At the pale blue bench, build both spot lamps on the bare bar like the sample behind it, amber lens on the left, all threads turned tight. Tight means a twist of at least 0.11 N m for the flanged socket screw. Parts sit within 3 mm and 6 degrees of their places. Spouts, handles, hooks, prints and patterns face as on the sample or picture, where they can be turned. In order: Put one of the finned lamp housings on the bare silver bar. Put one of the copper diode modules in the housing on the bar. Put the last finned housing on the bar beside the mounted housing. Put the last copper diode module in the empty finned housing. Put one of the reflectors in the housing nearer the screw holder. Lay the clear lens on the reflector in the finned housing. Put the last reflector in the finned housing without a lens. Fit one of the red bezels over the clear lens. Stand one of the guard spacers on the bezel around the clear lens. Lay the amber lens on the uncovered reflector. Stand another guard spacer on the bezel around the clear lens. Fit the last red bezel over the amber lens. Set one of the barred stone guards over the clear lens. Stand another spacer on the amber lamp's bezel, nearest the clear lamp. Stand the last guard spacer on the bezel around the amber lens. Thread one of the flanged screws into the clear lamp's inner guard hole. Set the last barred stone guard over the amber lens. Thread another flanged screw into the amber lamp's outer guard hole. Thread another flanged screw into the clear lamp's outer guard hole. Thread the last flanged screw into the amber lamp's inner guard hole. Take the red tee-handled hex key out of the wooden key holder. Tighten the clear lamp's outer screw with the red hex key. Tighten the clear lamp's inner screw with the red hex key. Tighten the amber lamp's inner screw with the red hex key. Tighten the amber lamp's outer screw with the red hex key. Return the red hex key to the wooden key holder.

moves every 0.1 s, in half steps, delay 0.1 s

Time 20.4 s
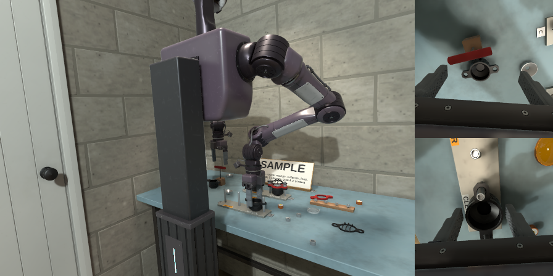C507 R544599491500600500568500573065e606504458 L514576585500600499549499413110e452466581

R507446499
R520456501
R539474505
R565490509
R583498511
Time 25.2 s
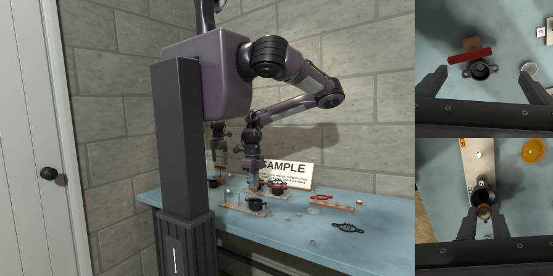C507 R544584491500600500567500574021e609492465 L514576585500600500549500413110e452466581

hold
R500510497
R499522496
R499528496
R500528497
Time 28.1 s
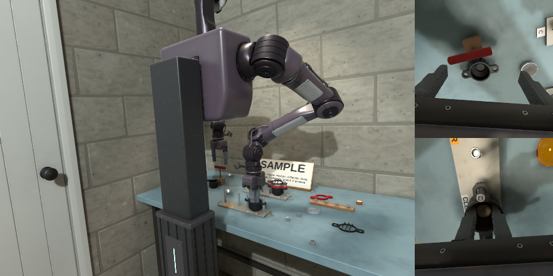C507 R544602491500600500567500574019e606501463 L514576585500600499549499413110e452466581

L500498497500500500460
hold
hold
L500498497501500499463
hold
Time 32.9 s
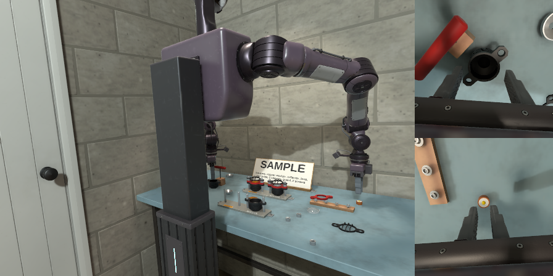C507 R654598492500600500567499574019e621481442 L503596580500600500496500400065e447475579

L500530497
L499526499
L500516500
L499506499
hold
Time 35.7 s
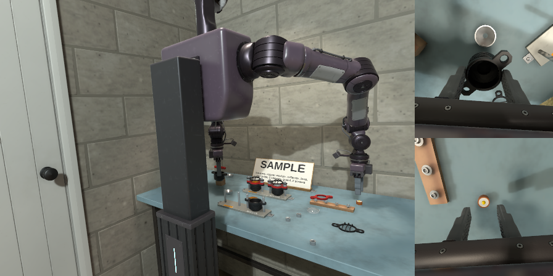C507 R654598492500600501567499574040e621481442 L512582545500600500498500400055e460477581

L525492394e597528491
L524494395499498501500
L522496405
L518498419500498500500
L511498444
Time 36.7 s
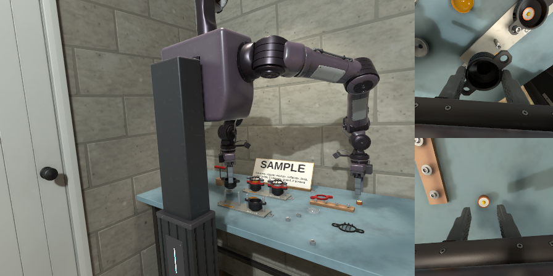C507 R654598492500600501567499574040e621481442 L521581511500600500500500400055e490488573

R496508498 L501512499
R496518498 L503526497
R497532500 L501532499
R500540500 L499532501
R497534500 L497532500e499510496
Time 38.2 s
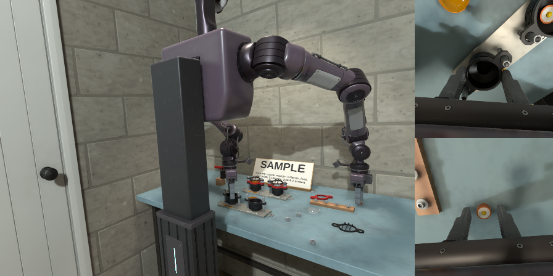C507 R654608492500600501567499574040e618488447 L522599511500600500500500400055e489497570

hold
hold
hold
R497496500
hold
R496496501
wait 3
R497498497499500501478 L497500500500500500510
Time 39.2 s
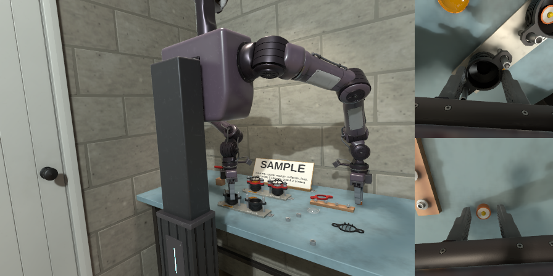C507 R654608492500600501567499574040e618488447 L522600511500600500500500400055e489497570

hold
hold
hold
hold
hold
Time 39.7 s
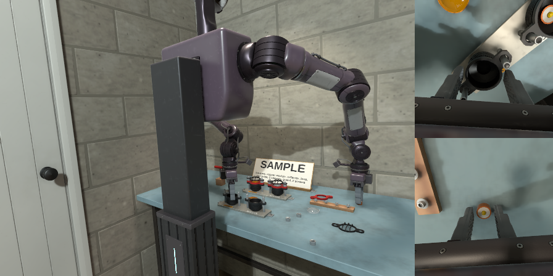C507 R654608492499600500567500574022e618488448 L522600511500600500500500400065e489497570

hold
hold
R497488500 L497492500
R497476500 L497478500
R490454501 L497460500
R479432500 L497440503e502466514
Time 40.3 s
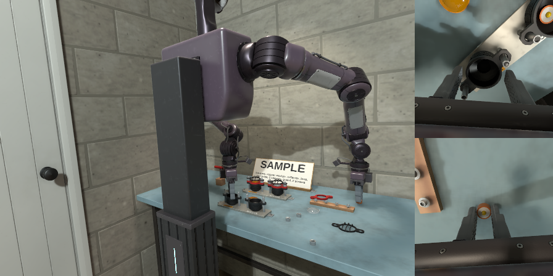C507 R654605492500600500567500574021e619485445 L522596511500600500500500400065e489495571

R459430505 L495434515e496456520
R433448506 L494446532
R410468511e507478483 L491464556
R396480516 L489476580
R389488517 L488480594
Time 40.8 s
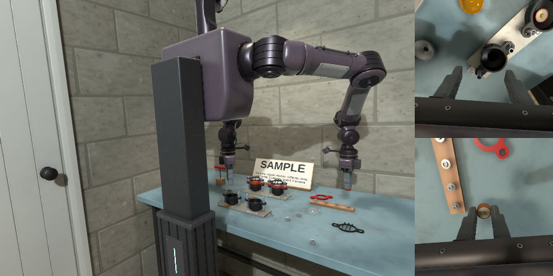C507 R638591494500600500567500574021e622476436 L521583520500600500500500400065e480483578

R387490515 L489482601
R389490514 L489482604
R389490514500500500500 L489482604
R387490515e495508537 L488484603e440466503
R389490514e494510544 L489486604e450470499
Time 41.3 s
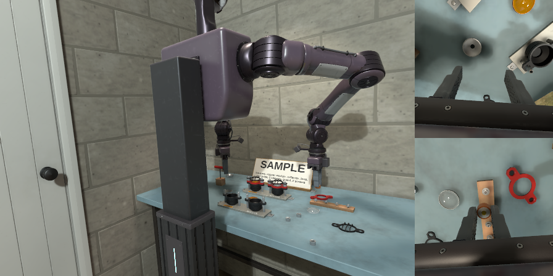C507 R607588499500600500567500574021e622478439 L518578549500600500500500400065e459473581

R390490516e489516548 L488490606e460478498
R390492516e484520554 L489494604e472484499
R390492516e480522561 L489498596
R389490514e475522565 L491498583
R389490514e469522571 L493498563
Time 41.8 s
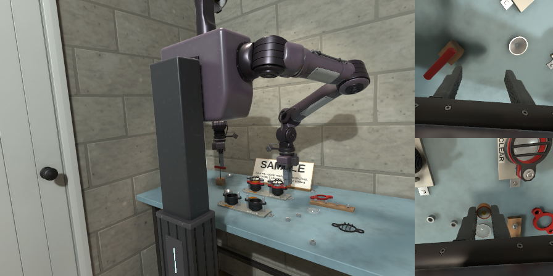C507 R577586503500600500567500574021e617483454 L515576577500600500500500400065e451469580

R390490513 L497498538
R390490513 L498498518
R389492514e445524579
R390496513e436506587
R390498513e429500586
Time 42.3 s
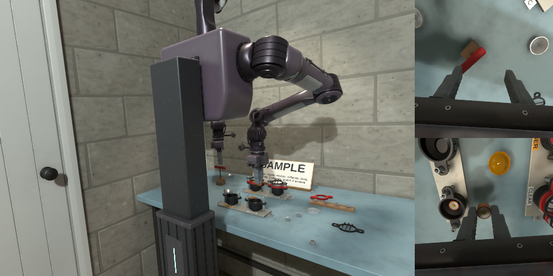C507 R546584508500600500567500574021e603489476 L514576585500600500500500400065e451469580

R399496513e425492578
R412498510e432496562
R434498508e447502540
R460498501 L502498496
R480498499
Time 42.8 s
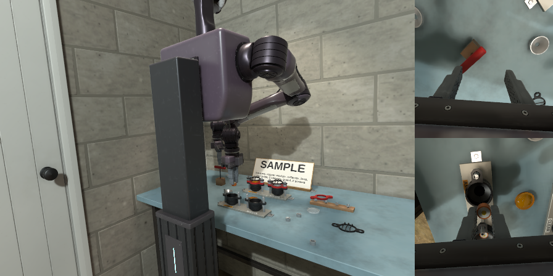C507 R523584511500600500567500574021e587489491 L514576585500600500500500400065e451469580

hold
hold
hold
hold
hold
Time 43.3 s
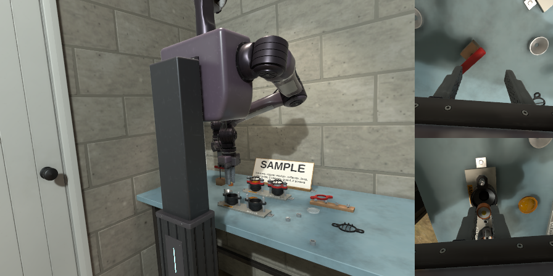C507 R521584512500600500567500574021e587489491 L514576585500600500500500400065e451469580

hold
R503500494 L502498496
hold
hold
hold
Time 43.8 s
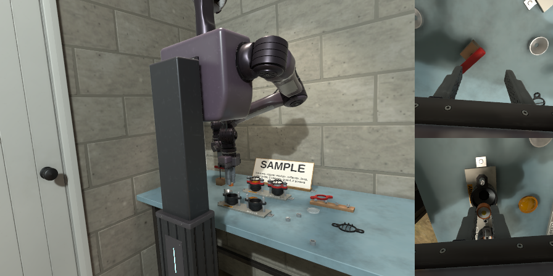C507 R522584511500600500567500574021e587489491 L514576585500600500500500400065e451469580

R500516497 L499498496
R500532497
R500538497
R500536497
R502536496
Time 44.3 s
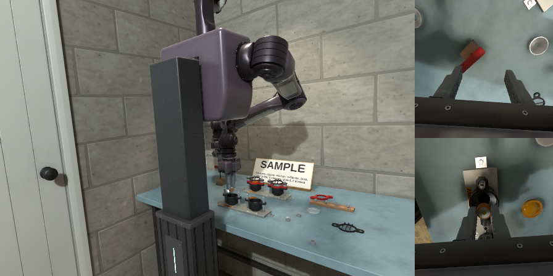C507 R521591511500600499567500574021e586492490 L514576585500600500500500400065e451469580

R500534497
R500528497
R499518499
R500516497
R500516497
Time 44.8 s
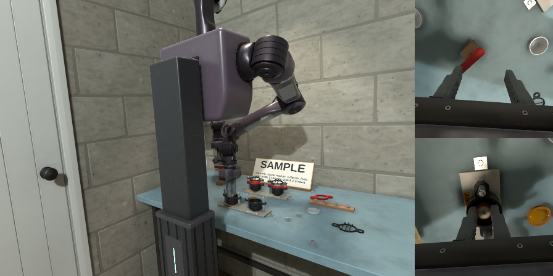C507 R521599511500600500567500574021e584497489 L514576585500600500500500400065e451469580

R500512497
R500508497
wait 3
R500498497500500500510
R500498497500500500503
hold
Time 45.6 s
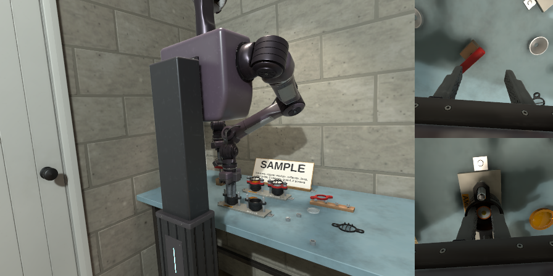C507 R521602511500600500567500574021e583498489 L514576585500600500500500400065e451469580

hold
hold
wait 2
R500498497500500500495
hold
hold
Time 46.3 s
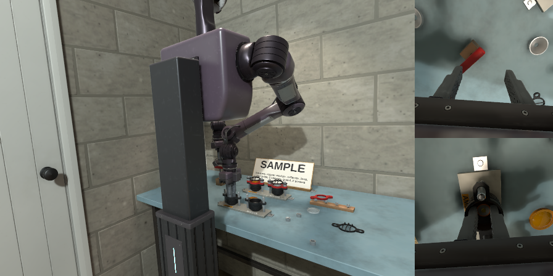C507 R521602511500600500567500574019e583498489 L514576585500600500500500400065e451469580

hold
R501494499 L504498502
R501482499 L508498509
R500462497e508478506 L516498523
R503440497e514466509 L526498541
R513434496 L537500556
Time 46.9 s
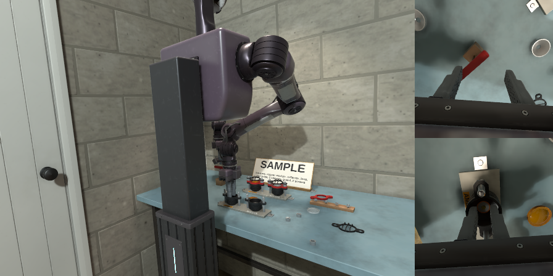C507 R521595511500600500567500574019e585493490 L517576589500600500500500400065e455469581

R527442494 L545506570
R547456490 L547518573
R571472487 L545534567
R586482485 L537546556
R594486482 L525558540e570538485
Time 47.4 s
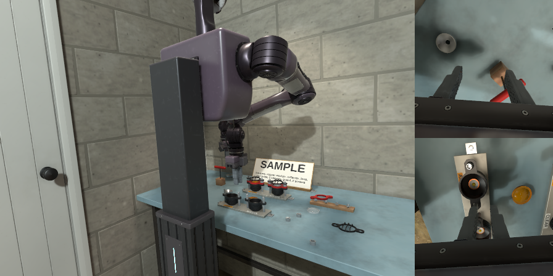C507 R535583509500600500567500574019e599485482 L529583608500600499500499400065e474475581

R599486481 L514560522e556538482
R599486481 L505552509
R597486482e553460433 L500538500
R600484482 L497524497
R600484482 L497512497
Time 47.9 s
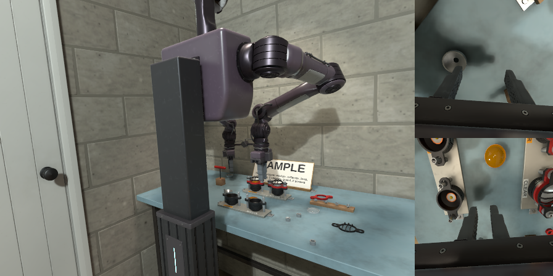C507 R562579505500600500567500574019e615475464 L532596613500600500500500400065e482483577

R599486484 L499504496501500499500
R600490482 L500498497
R600492482
R600494482e514476447
R599496484
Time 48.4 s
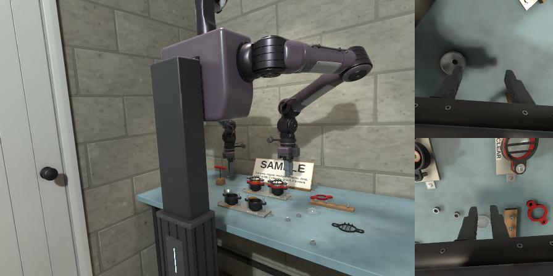C507 R590577501500600500567500574019e622468445 L532598613500600500500500400065e482483577

R590498486
R574500487
R553498490
R532498493
R514498495
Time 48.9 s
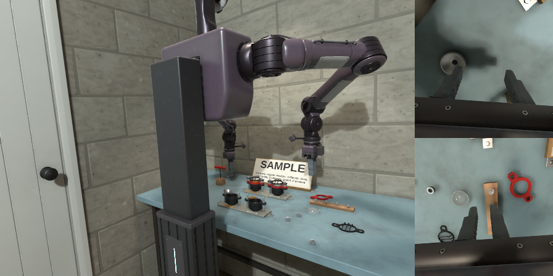C507 R610576498500600500567500574019e623466437 L532598613500600500500500400065e482483577

hold
hold
hold
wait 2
R497500500
hold
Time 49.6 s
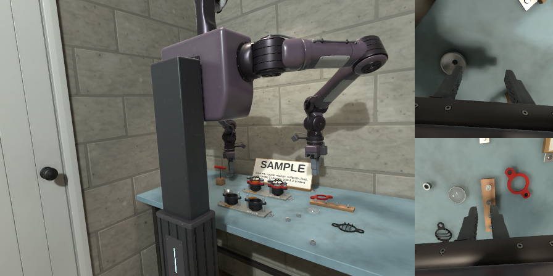C507 R611576498500600500567500574019e623466436 L532598613500600500500500400065e482483577

hold
hold
B503503500
B511511500
B521521500
B525525500
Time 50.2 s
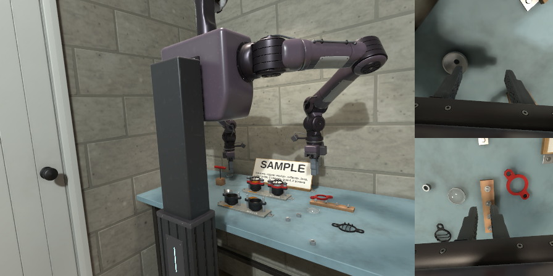C507 R611576501500600500567500574019e623467443 L532597616500600501500501400065e482483583

B521521500
B510511500
hold
hold
hold
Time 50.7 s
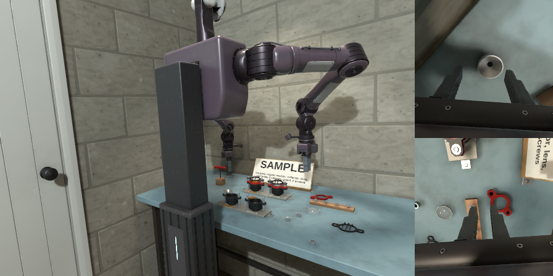C507 R610576514500600499567501574019e622466450 L531598629500600500500500400065e480482592

hold
hold
hold
hold
hold
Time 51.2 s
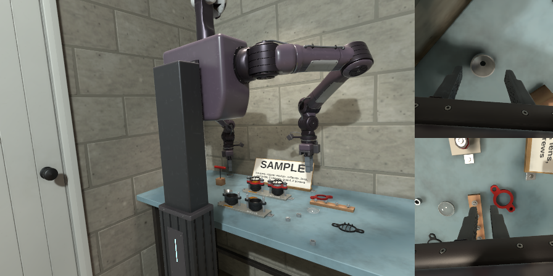C507 R611577512500600499567500574019e622467451 L531598627500600500500500400065e482483591

hold
L496504493
R500500500 L496516496
L497532497
L497538497
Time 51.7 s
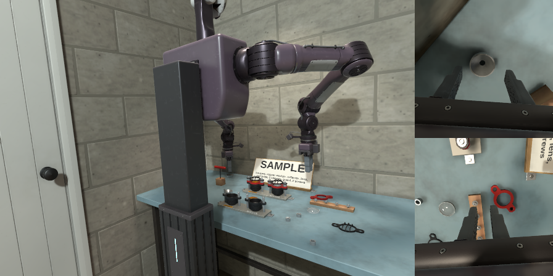C507 R610576512500600500567500574019e622467451 L531600627500600500500500400065e483486590

L496532496
L497518497
L497506497
hold
hold
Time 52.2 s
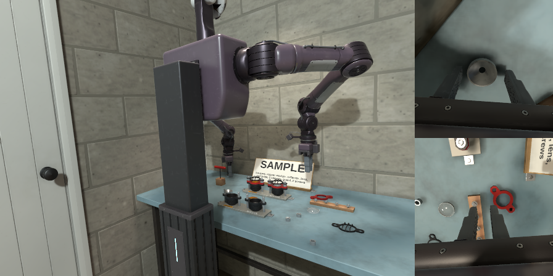C507 R610577512500600500567500574019e622467451 L531607626500600500500500400065e485489588

hold
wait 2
L496498498
hold
L496498498
hold
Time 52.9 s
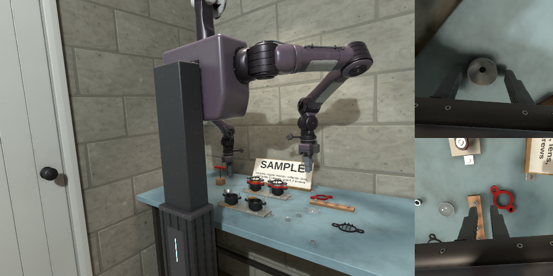C507 R610577512500600500567500574019e622467451 L530607627500600500500500400065e485489588

hold
L497498497500500500477
hold
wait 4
L499496499
L497484497
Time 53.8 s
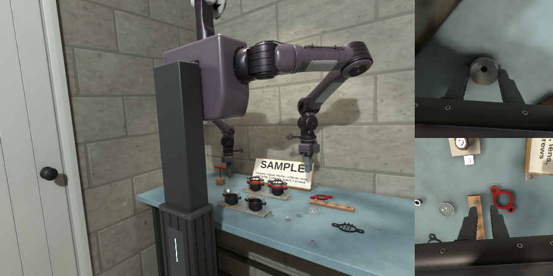C507 R610577512500600500567500574019e622467451 L530607627500600500500500400045e485490588

L499470496
L498446489500502500500
L498426477500504500500
L501418459500506500500
L505424437499510501500e467452514
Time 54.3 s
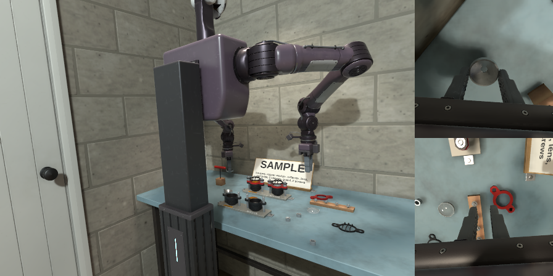C507 R610577512500600500567500574019e622467451 L531594623501600501498501400045e475479594

L506444417499514501500e475462509
L508468404499516501500e487478504
L509486397500518500500e501492501
L511494396500518500500
L510498394500518500500
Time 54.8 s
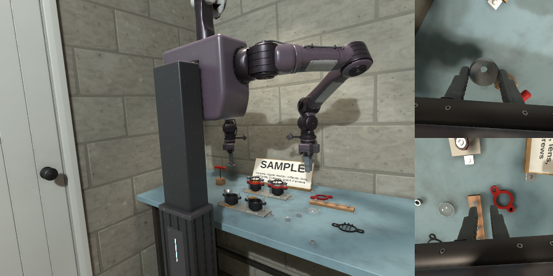C507 R610577512500600500567500574019e622467451 L533583599500600501483501401045e471473595

L510500394500518500500
L508500396499518501500
L508500396499518501500
L511498396500518500500e543512491
L511498396500518500500e547510490
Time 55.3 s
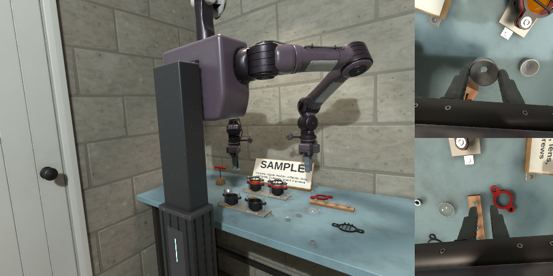C507 R610577512500600500567500574019e622467451 L536583571500600501467500406045e478476594

L508500396499518499500e555514483
L508500396499518499500
L508498396500518500500
L508498398500518500500
L509500397500516500500
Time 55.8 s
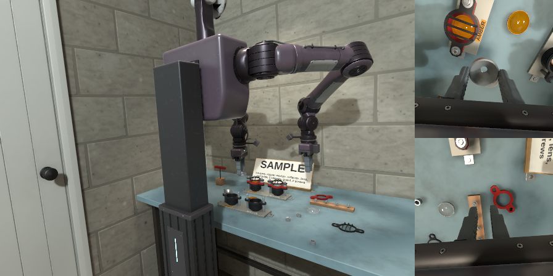C507 R610577512500600500567500574019e622467451 L539583542500600500451500413045e494481587

L508500396499518501500e572518457
L508500398500518500500
L508498401500516500500
L507498413500514500500
L505500431500512500500
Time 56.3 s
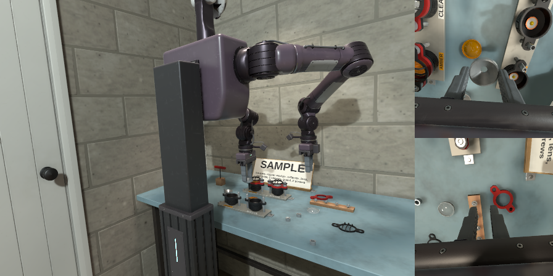C507 R611577512500600500567500574019e622467451 L542583514500600500437500422045e513487573

L501500456499508499500
L500500476499504499500
hold
L497500497500502500500
hold
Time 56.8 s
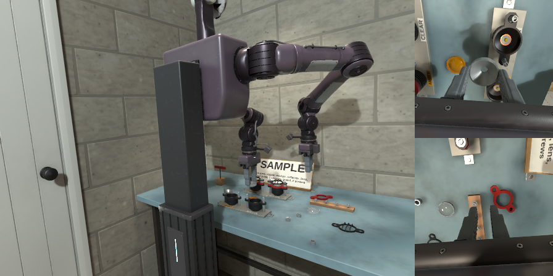C507 R610577512500600500567500574019e622467451 L543584506500600500433500425045e517489569

hold
hold
hold
L496498501
L497500503
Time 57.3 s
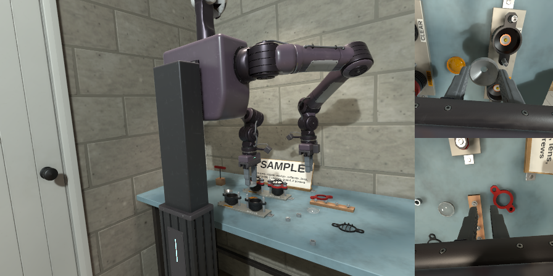C507 R610577512500600500567500574019e622467451 L543584505500600500433500426045e517489569

L497500503
hold
hold
hold
B497497500
B489488500
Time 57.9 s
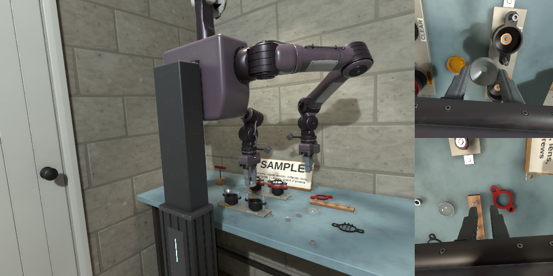C507 R610577512500600500567500574019e622467451 L543584506500600500433500426045e516489568

B479478500
B474474500
B477478500
B488488499
hold
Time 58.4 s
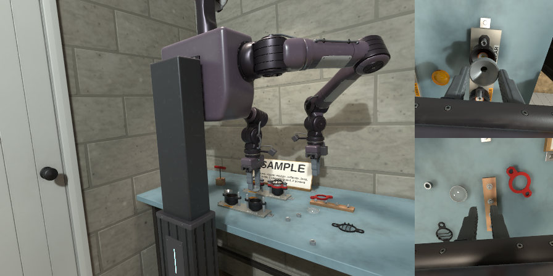C507 R611576494500600501567500574019e623467436 L544583488500600501433501426045e517489554

hold
hold
hold
hold
hold
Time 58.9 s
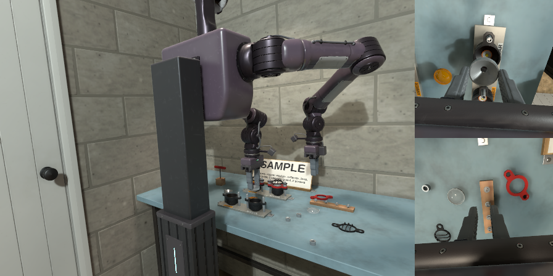C507 R611577498500600499567501574019e623467436 L544584492500600500433500426045e517489554

hold
hold
hold
R497498503 L495512507
R497498497 L496524504
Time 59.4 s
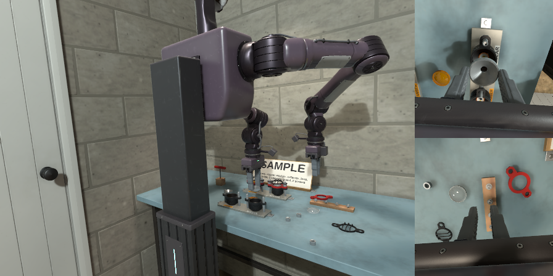C507 R611577497500600500567500574019e623467436 L544585491500600500433500426045e517489554

L497528500
L500528500
L497530500
L497528503
L497522503
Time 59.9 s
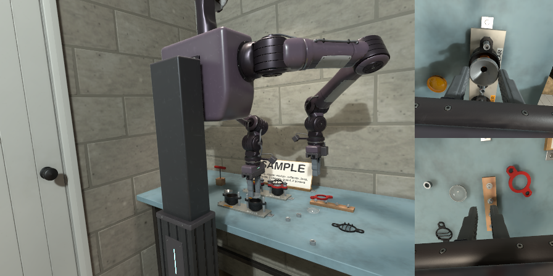C507 R611577497500600500567500574019e623467436 L544593492500600500433500426045e516493553

L497518500
L497514497
L499512499
hold
hold
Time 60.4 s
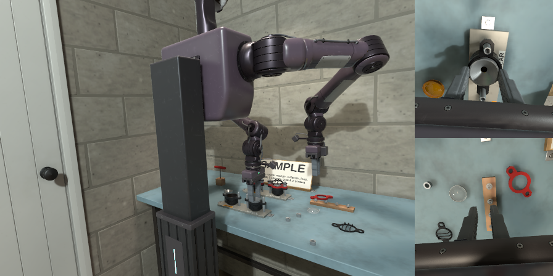C507 R611577497500600500567500574019e623467436 L544597492500600500433500426045e516495552

hold
R497498500500500500540 L497500500500500500518
R497498500500500500540
R497498500500500500540
R497498500500500500540 L497498500
R497498500500500500540
R497498500500500500535
